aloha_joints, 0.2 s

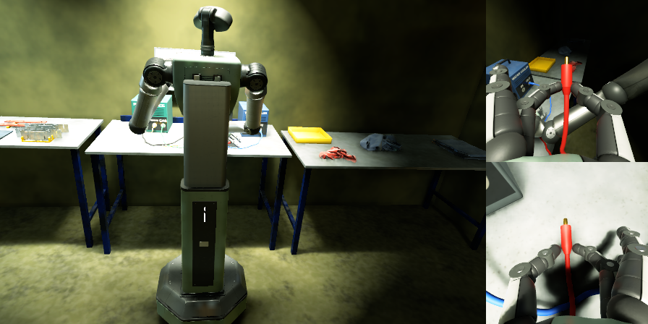R joints 25 10 -53 70 44 -71 132, 637 -176 871, 50 -38 -78, -59 -81 2, 17, tips 0 -19 145, 23 78 145, 0 16 147, -23 86 141. L joints 16 22 -17 143 -65 -18 154, 383 -71 1286, 27 -95 -18, -96 -26 -7, 10, tips 0 14 144, 23 -88 140, 0 -14 146, -23 -86 142. Torso joints 906. Base. Camera -1479 21 1669, 90 -13 -41, -11 -99 7
[0.287, 0.387, -0.304, 2.501, -1.140, -0.317, 2.686, 0.08, 0.000, 0.014, 0.144, 0.023, -0.088, 0.140, 0.000, -0.014, 0.146, -0.023, -0.086, 0.142, 0.444, 0.168, -0.919, 1.216, 0.774, -1.238, 2.300, 0.13, 0.000, -0.019, 0.145, 0.023, 0.078, 0.145, 0.000, 0.016, 0.147, -0.023, 0.086, 0.141, 0.906, 0.000, 0.000, 0.000]

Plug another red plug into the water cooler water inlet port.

[0.290, 0.387, -0.305, 2.501, -1.142, -0.319, 2.690, 0.00, 0.000, -0.011, 0.132, 0.023, -0.088, 0.141, 0.000, 0.026, 0.119, -0.023, -0.088, 0.140, 0.419, 0.172, -0.897, 1.229, 0.763, -1.207, 2.316, 0.19, 0.000, -0.021, 0.145, 0.023, 0.095, 0.135, 0.000, 0.020, 0.146, -0.023, 0.097, 0.133, 0.906, 0.000, 0.000, 0.000]
